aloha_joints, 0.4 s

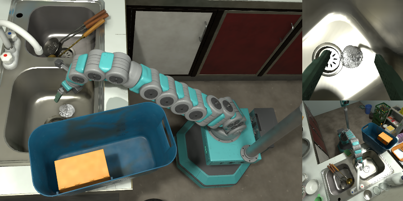R joints -20 19 13 0 -17 33 -145, 804 -57 724, 37 -9 -92, -67 -71 -21, 80. Torso joints 199. Camera 597 539 1816, -12 -45 -88, -99 7 10
[-0.353, 0.326, 0.221, -0.008, -0.304, 0.578, -2.530, 1.00, 0.199]

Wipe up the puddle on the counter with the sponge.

[-0.026, 0.338, 0.076, -0.083, -0.028, 0.680, -1.819, 1.00, 0.199]
